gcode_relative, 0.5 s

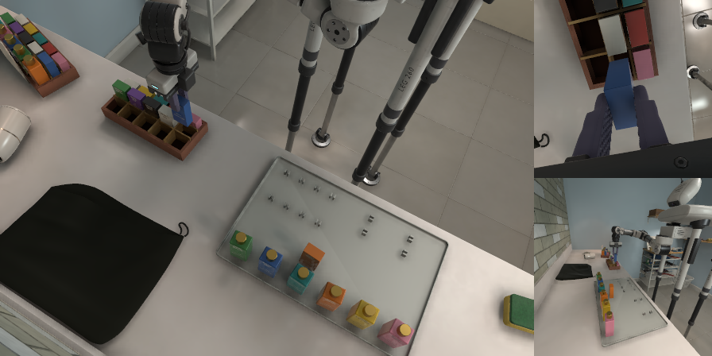R 619 -168 157, -1 -1 -100, -98 -20 1, 21. Base. Camera 940 339 901, -37 -28 -89, -67 74 5

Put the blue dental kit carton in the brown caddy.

G91 G1 X-0.1 Y-0.1 Z-37.8 A0.0 B0.0 C0.0 S0.2
